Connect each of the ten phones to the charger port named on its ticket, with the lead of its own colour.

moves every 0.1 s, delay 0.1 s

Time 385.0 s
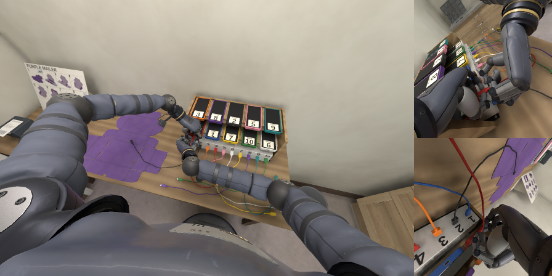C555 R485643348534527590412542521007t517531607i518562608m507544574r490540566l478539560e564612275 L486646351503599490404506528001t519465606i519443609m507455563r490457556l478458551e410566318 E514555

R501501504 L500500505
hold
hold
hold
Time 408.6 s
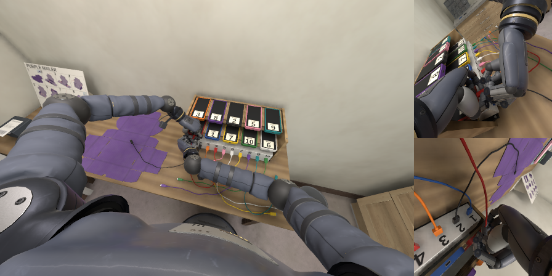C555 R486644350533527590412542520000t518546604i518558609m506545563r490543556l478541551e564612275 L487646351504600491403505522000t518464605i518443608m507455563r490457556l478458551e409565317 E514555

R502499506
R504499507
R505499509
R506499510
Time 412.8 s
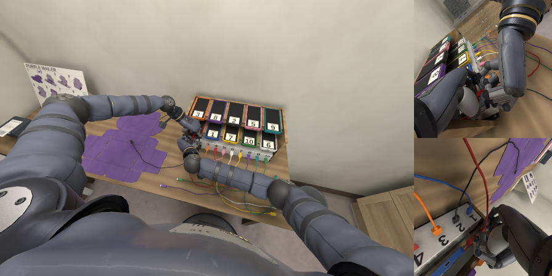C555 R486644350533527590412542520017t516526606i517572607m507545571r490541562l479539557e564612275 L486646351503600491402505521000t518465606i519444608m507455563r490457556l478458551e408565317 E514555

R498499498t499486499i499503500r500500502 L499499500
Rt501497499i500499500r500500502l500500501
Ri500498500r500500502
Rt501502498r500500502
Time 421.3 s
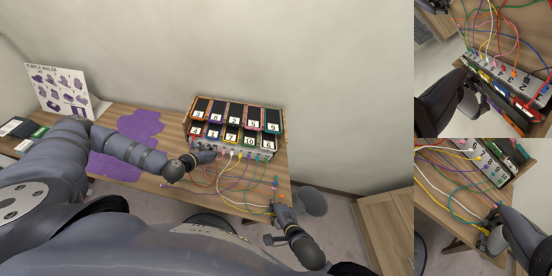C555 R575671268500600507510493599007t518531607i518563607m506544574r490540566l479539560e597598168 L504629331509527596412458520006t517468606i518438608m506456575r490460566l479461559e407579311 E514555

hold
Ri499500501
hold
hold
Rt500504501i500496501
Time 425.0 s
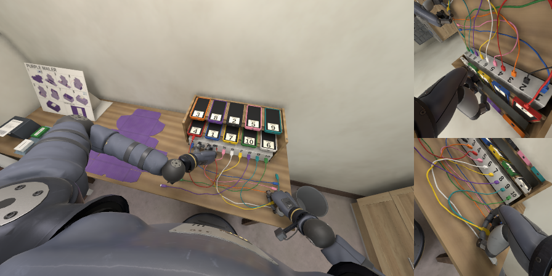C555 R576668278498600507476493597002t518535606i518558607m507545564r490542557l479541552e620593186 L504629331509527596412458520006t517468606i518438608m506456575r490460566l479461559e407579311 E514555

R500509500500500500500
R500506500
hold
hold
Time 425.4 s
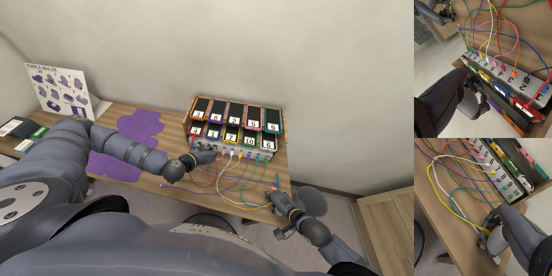C555 R576671278498600507475493597002t518535605i518558607m507545564r490542557l479541552e619594187 L504629331509526596412458520006t517468606i518438608m506456575r490460566l479461559e407579311 E514555

hold
Rt500501500i500499500m500500502r500500502l500500501
Rt500497501i500503500m500500506
Rt500494502i499506501m500500506r500500505l500499504
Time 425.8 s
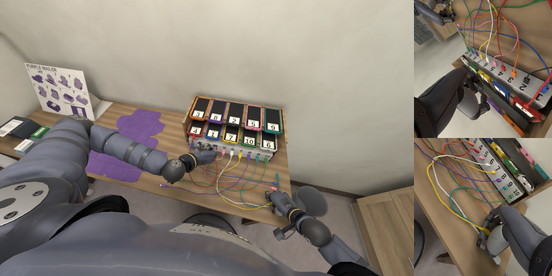C555 R576671278498600507475493597002t518535605i518558607m507544565r490542558l478541552e619594187 L504629331509526596412458520006t517468606i518438608m506456575r490460566l479461559e407579311 E514555

Rt500494502i499506501m500501505r500499504
Rt500494502m500499505
Rt500494502m500500502r499500502l500500502
Rt500494502m500500501r500500502
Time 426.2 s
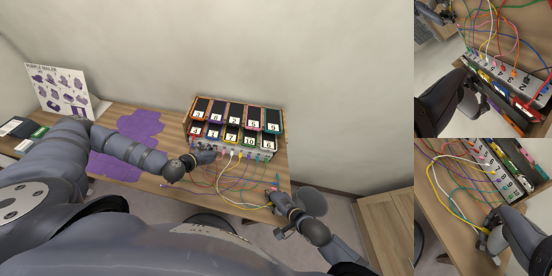C555 R576671278498600507475493597008t518532605i517565608m507544572r490541563l478540556e619594187 L504629331509527596412458520006t517468606i518438608m506456575r490460566l479461559e407579311 E514555

Rm500500501r500500502l500500502
Rt499495503
Rr500499501
Rt500495503r500499501
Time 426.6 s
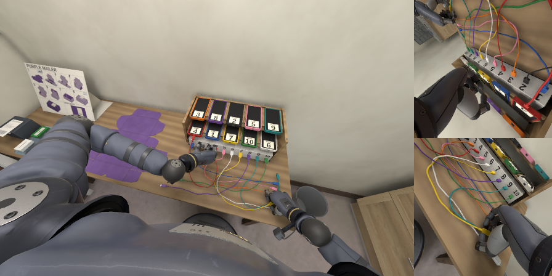C555 R576671279498600507475493597010t517529605i517565608m507544574r490541565l478540559e619594187 L504629331509527596412458520006t517468606i518438608m506456575r490460566l479461559e407579311 E514555

Rt500495503l501499501
hold
hold
R501501499500495500500t500495503
R502499500500490500500
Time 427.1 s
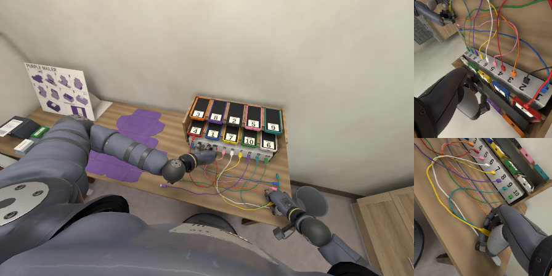C555 R576671279498600507475493597010t517529606i517565608m507544574r490540566l479539560e619594187 L504629331509526596412458520006t517468606i518438608m506456575r490460566l479461559e407579311 E514555

hold
R502501500500497500500
hold
Rt499499500
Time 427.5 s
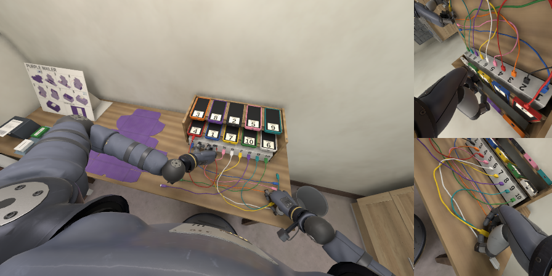C555 R576670279497600506466493594013t518526608i517565608m507544574r490540566l479539560e624591191 L504629331509527596412458520006t517468606i518438608m506456575r490460566l479461559e407579311 E514555

hold
hold
Rt500504499i501495500
Rt500505499
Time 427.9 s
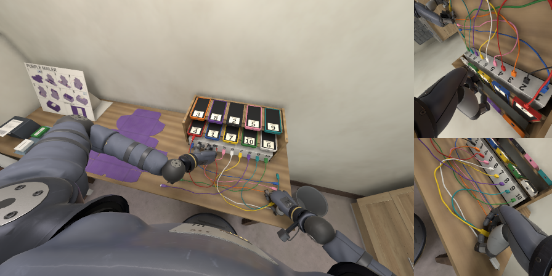C555 R576670279497600506466493594013t518527607i517565608m507544574r490540566l479539560e624591191 L504629331509526596412458520006t517468606i518438608m506456575r490460566l479461559e407579311 E514555

Ri501495500
Rt499503500i500495500
Rt499502500i500495500
Rt500503500i501495500
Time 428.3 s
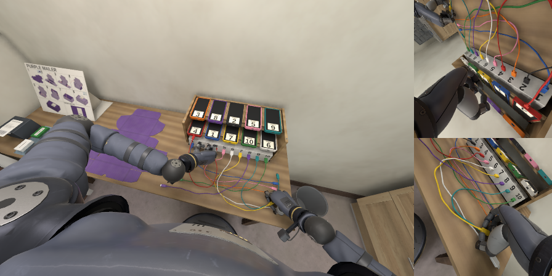C555 R576671279497600506466493594005t518532606i518559608m507544574r490540566l479539560e624591191 L504629331509526596412458520006t517468606i518438608m506456575r490460566l479461559e407579311 E514555

Rt500499500i500499500
Rt500502499i500497498m500500499r500500499l500500499
Rt501504498i501495497m500500497r500500497l500500497
Rl501500497
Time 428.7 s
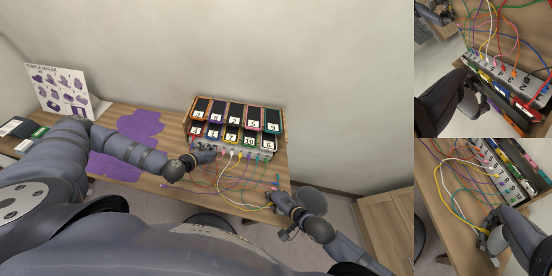C555 R576671279497600506466493594003t517532606i518556608m507544574r490540566l479539559e624591191 L504629331509526596412458520006t517468606i518438608m506456575r490460566l479461559e407579311 E514555

Rm500500497r500500497
Rt500503499m500500497r500500497l501501498
Rm500500497r500500497l500500498
Rm500500497r500500497l500500498
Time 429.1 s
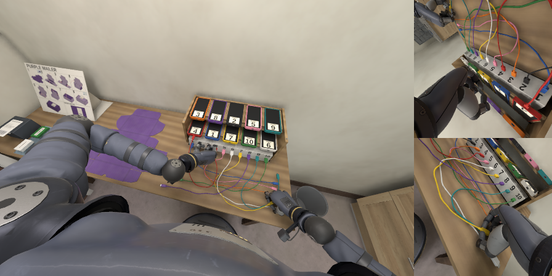C555 R576671279497600506466493594002t518534606i519556608m507544570r490540562l479539556e624591191 L504629331509526596412458520006t517468606i518438608m506456575r490460566l479461559e407579311 E514555

hold
Rt500504498m500500497r500501498l500501498
R500498500
R499494499
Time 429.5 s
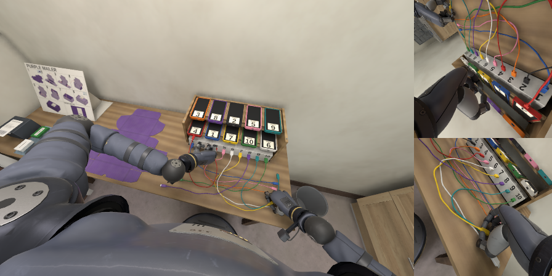C555 R576671279497600506466493594001t518534606i519556608m507544566r491540559l479540553e624591191 L504629331509526596412458520006t517468606i518438608m506456575r490460566l479461559e407579311 E514555

R499491498m500501499r499501499l500501499
R499491498
R500491498
R499491498
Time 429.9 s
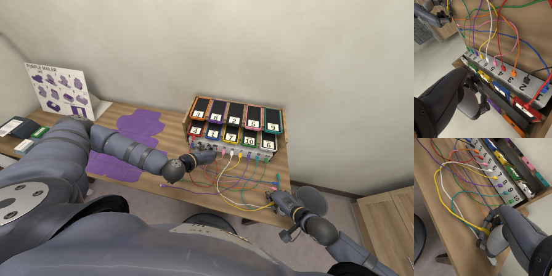C555 R576667278497600506466493594002t518534606i519556608m507545564r490541558l478541552e625589191 L504629331509526596412458520006t517468606i518438608m506456575r490460566l479461559e407579311 E514555

R499493499
R500497499
hold
hold
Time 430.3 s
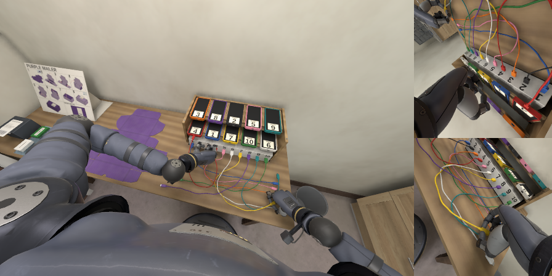C555 R576665277497600506466493594002t518534606i519556608m507545564r490541558l478541552e626587190 L504629331509526596412458520006t517468606i518438608m506456575r490460566l479461559e407579311 E514555

hold
R495494500499497501500t500509496i501490495m500499501r500501501l500500501
R490488501499494502500t501516491i503484490
R483480502498490503500t502521487i505479485r500501500
R477475503497486504500m500501499r500501498l501500499
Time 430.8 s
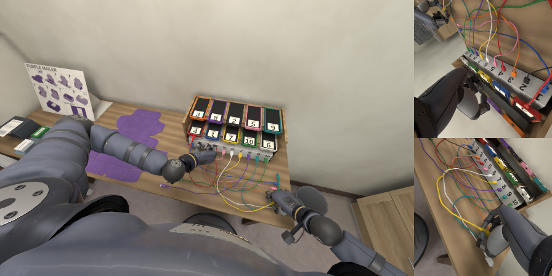C555 R574663278496600506463493593001t518534606i518556608m507544565r490542558l478541553e628585193 L504629331509526596412458520006t517468606i518438608m506456575r490460566l479461559e407579311 E514555

R474473507497483503500m500501498
R472474513497482503500t503519490l500501498
R469477522498482502500
R467481530499482501500
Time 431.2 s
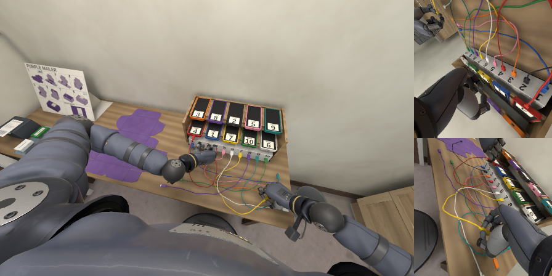C555 R563652280491600500442495582000t518536605i518556609m507545564r490543557l478541551e633583204 L504629331509526596412458520006t517468606i518438608m506456575r490460566l479461559e407579311 E514555

R466483535499481501500
R466484537500481501500
R466484538500481501500
R466485538500482500500
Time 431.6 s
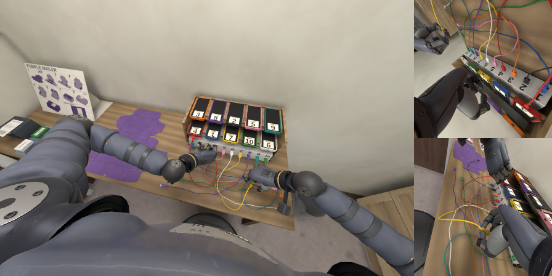C555 R549644294490599496422495563000t518536605i518556609m507545563r490543556l478542551e627597224 L504629331509527596412458520006t517468606i518438608m506456575r490460566l479461559e407579311 E514555

R467486538500482500500
R470490539500483500500t502519490i505479484m500500499 L501500499
R475498540500485500500 L506501497
R481506540501487500500 L513503493
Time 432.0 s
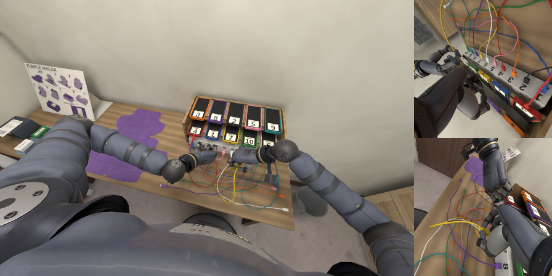C555 R535639310492599493408495540000t518536605i518556609m507545563r490543556l478542551e616603249 L504629331509526596412458520006t517468606i518438608m506456575r490460566l479461559e407579311 E514555

R488510537501490501500 L522505488
R494511533500493501500 L529506485500501500500e533518509
R500510528500496500500 L531509489e535517508
R503508523 L529513496e532515505
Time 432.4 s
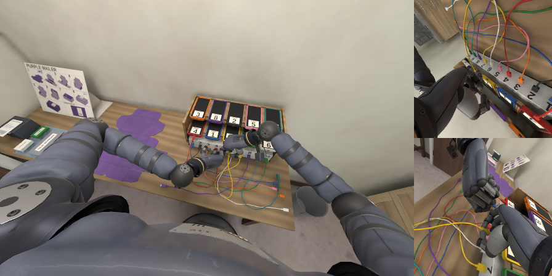C555 R529642324493599492404495526000t518536605i519556609m507545562r490543556l478542551e605604265 L511631328509526596412458520006t517468606i518438608m506456575r490460566l479461559e417585314 E514555

R504506519 L525514502
R504505516501500500500 L520513505
R502502509t502518490i505478483 L515511505
R501501503 L512509504
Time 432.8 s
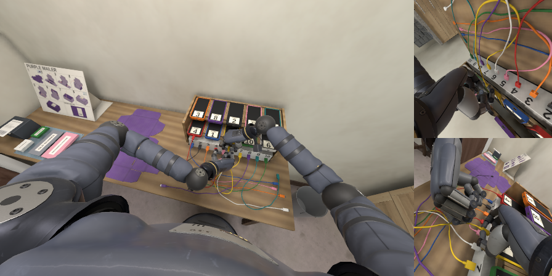C555 R530646334493599492403495523000t518536605i519556609m507545562r490543556l478542551e600603270 L523637327510526596412458520006t517468606i518438608m506456575r490460566l479461559e428590315 E514555

L507505503
hold
hold
hold
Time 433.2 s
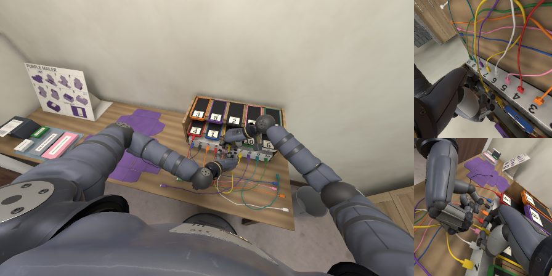C555 R530646335493599492403495523000t518536605i519556609m507545562r490543556l478542551e600603270 L526640329510526596412458521006t517468606i518438608m506456575r490460566l479461559e431592315 E514555

hold
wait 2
R500500502500501500500
R501501504501502500500
R501500505 L503501504
